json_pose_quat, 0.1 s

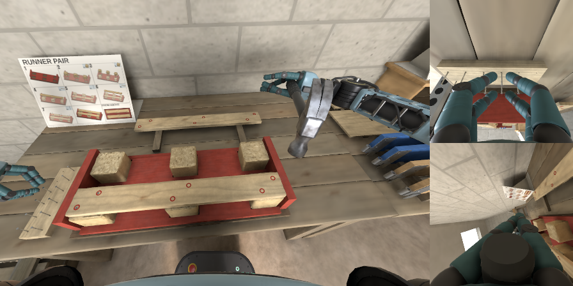R 594 -172 260, 32 95 1, -30 11 -95, 0, tips 19 22 127, 19 31 141, -19 9 139, -19 -10 139. L 336 582 39, 4 -49 -87, 100 10 -1, 13, tips 19 15 131, 19 -14 131, -19 -14 131, -19 15 131. Base. Head 0 50. Camera 130 1 513, 63 0 -77, 0 -100 0
{"right": {"position": [0.594, -0.172, 0.260], "rotation": [0.710, -0.668, 0.226, 0.001], "gripper": 0.000, "thumb": [0.019, 0.022, 0.127], "index": [0.019, 0.031, 0.141], "middle": [-0.019, 0.009, 0.139], "ring": [-0.019, -0.010, 0.139]}, "left": {"position": [0.336, 0.582, 0.039], "rotation": [0.187, 0.649, 0.717, -0.173], "gripper": 0.013, "thumb": [0.019, 0.015, 0.131], "index": [0.019, -0.014, 0.131], "middle": [-0.019, -0.014, 0.131], "ring": [-0.019, 0.015, 0.131]}, "base": [0.000, 0.000, 0.000], "head": [0.002, 0.880]}

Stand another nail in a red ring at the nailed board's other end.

{"right": {"position": [0.593, -0.172, 0.261], "rotation": [0.705, -0.667, 0.241, 0.016], "thumb": [0.019, 0.055, 0.092], "index": [0.019, -0.027, 0.122], "middle": [-0.019, -0.001, 0.137]}, "left": {"position": [0.336, 0.584, 0.013], "rotation": [0.186, 0.649, 0.717, -0.170], "index": [0.019, -0.015, 0.131], "ring": [-0.019, 0.014, 0.131]}, "head": [0.000, 0.881]}
